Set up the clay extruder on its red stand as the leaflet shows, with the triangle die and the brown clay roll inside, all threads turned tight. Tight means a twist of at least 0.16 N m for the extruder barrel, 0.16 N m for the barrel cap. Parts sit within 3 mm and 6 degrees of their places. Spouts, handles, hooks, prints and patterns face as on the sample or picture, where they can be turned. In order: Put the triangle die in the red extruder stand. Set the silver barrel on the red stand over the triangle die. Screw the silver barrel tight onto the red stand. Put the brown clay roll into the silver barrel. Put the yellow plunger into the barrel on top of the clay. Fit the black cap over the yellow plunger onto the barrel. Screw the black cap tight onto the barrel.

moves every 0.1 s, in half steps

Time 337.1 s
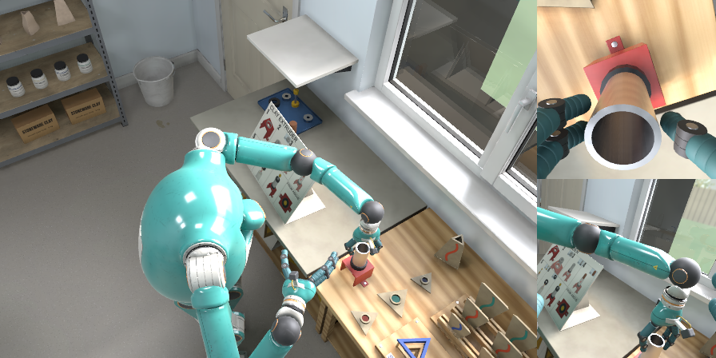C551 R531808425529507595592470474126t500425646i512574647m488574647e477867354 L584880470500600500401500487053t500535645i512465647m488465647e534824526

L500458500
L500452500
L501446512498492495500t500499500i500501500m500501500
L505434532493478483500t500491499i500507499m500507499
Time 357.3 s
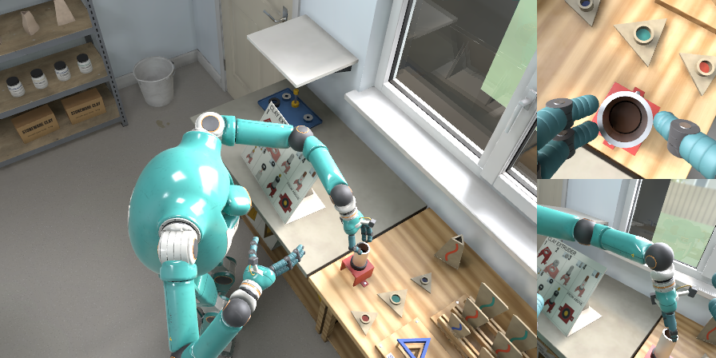C551 R509808433545507589586470459126t500425646i512574647m488574647e444867372 L583870471539589476447500415042t500530645i512471646m488471647e533824554

L492484510i500499500
L486466523500498500500t500496500i500504500m500504500
L478454545499494497500t500497500i500502500m500503500
L471448568499490496500t500497500i500503500m500503500
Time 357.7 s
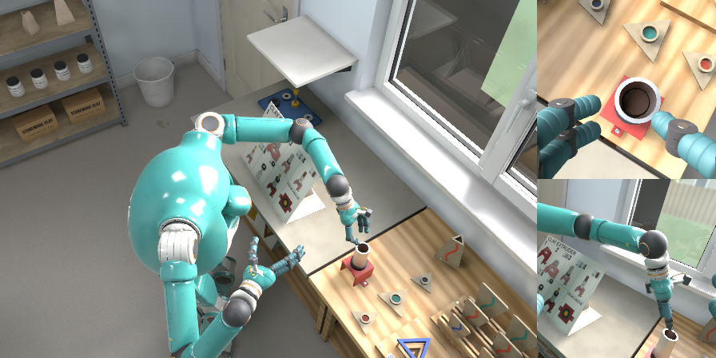C551 R509808433545507589586470459126t500425646i512574647m488574647e444867372 L580863478541588477450500413038t500528645i512473646m488473647e533821561

L465444585497486495500t500497500i500502500m500502500
L460444592497486497500t500493498i500505499m500505499
L458444598497486497500t500498500i500501500m500502500
L460444598497486495500t500501500m500501500
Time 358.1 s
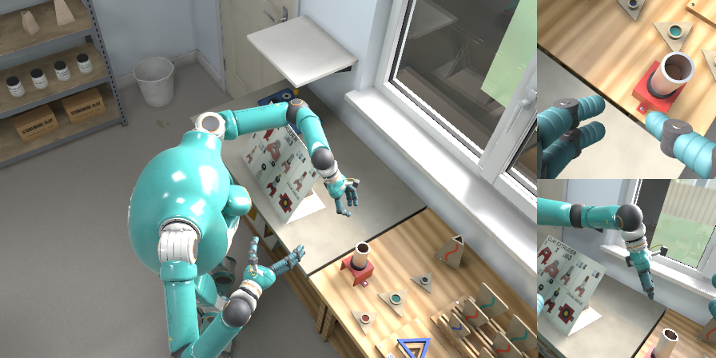C551 R509808433545507589586470459126t500425646i512574647m488574647e444867372 L572850499547586480460500409031t500524645i512475646m488476646e530816580

L460442598497486495500m500499501
L459444596497486495500m500499500
L461448590497486495500
L465452583499488496500
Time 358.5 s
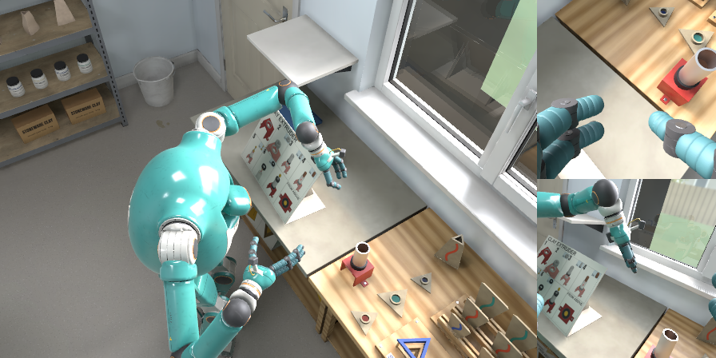C551 R509808433545507589586470459126t500425646i512574647m488574647e444867372 L564838519553583483469500405034t500526645i512475646m488475647e521809599

L474462563499492497500
L483474543498494499500
L491488520500496500500
hold
